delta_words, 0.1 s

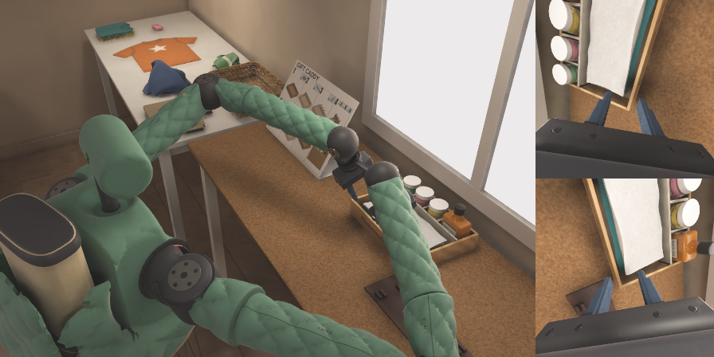R 321 931 1028, 34 93 15, 85 -37 38, 44. L 244 931 1200, 34 93 15, -85 37 -38, 45. Base. Camera 1057, -2 59 81, 100 4 0

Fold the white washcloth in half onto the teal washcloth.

R left 11 up 20 near 5 tipnear 3 tipleft 7 open 11 L left 11 up 21 near 6 tipnear 3 tipleft 7 open 10 B500500500
